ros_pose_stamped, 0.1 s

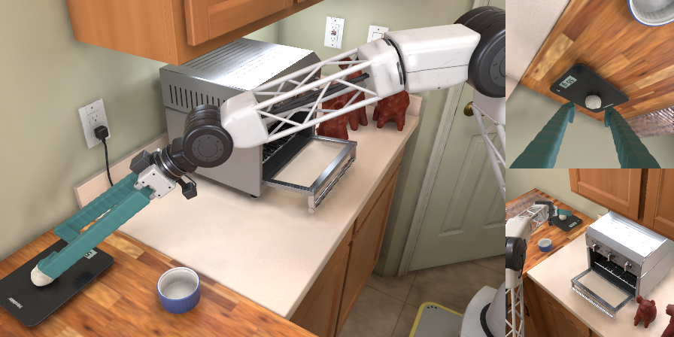R 995 719 1017, 62 48 -62, -61 79 0, 77. Camera 316 1033 1641, 45 -70 -56, -84 -54 0
pose: {position: {x: 0.9948, y: 0.7191, z: 1.0173}, orientation: {x: -0.290, y: 0.851, z: 0.141, w: 0.415}}
gripper: {position: 0.0773}

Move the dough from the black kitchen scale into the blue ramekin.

pose: {position: {x: 1.0062, y: 0.7314, z: 0.9988}, orientation: {x: -0.289, y: 0.849, z: 0.142, w: 0.419}}
gripper: {position: 0.0754}
